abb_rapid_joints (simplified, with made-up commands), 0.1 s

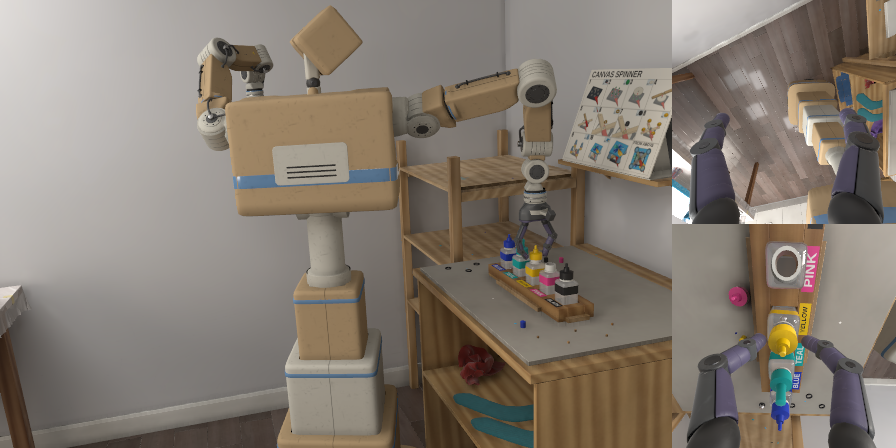R joints 41 113 -97 115 -35 -3 -21, 76 -579 134, 0 0 -100, -33 94 0, 41, tips 0 -29 146, 0 28 147. L joints 138 13 -142 71 -72 55 -135, 455 279 450, 0 0 -100, 0 -100 0, 126, tips 0 75 146, 0 -74 147. Torso joints 627. Base. Camera -1634 -292 679, 96 15 -24, 14 -99 -8
T_ROB_R: MoveAbsJ [40.9,113.1,-96.6,114.9,-34.5,-3.2,-20.5], v10, fine, tool0;
T_ROB_R: g_MoveTo 40.9;
T_ROB_R: Set_thumb [0.0,-29.1,145.9];
T_ROB_R: Set_index [0.0,28.4,146.8];
T_ROB_L: MoveAbsJ [137.9,12.8,-142.0,71.3,-72.1,55.2,-134.8], v10, fine, tool0;
T_ROB_L: g_MoveTo 126.1;
T_ROB_L: Set_thumb [0.0,74.6,146.0];
T_ROB_L: Set_index [0.0,-74.0,146.6];
Set_torso [626.9];
Set_base [0.0,0.0,0.0];

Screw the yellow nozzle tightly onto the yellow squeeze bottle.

T_ROB_R: MoveAbsJ [38.1,112.9,-95.1,114.7,-33.2,-2.8,-46.9], v150, fine, tool0;
T_ROB_R: g_MoveTo 41.0;
T_ROB_R: Set_thumb [0.0,-28.6,145.9];
T_ROB_R: Set_index [0.0,28.6,146.8];
T_ROB_L: MoveAbsJ [137.9,12.8,-142.0,71.4,-72.0,55.1,-134.7], v10, fine, tool0;
